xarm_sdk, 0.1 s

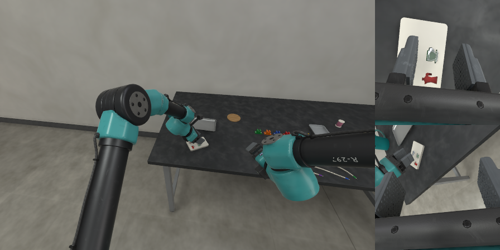R 456 -214 1052, 81 4 -59, -37 -73 -57, 94. L 725 11 869, 31 -61 -73, -89 -45 0, 46. Camera 55 9 1512, 77 8 -63, 10 -99 0
right.set_servo_cartesian([456.2, -214.0, 1052.0, -136.0, -35.3, -56.1])
right.set_gripper_position(850)
left.set_servo_cartesian([725.0, 11.2, 868.6, -179.8, -43.5, -63.3])
left.set_gripper_position(419)

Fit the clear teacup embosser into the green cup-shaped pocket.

right.set_servo_cartesian([456.0, -214.0, 1052.2, -136.0, -35.3, -56.1])
left.set_servo_cartesian([718.7, 24.6, 904.6, -180.4, -43.3, -62.8])
left.set_gripper_position(726)
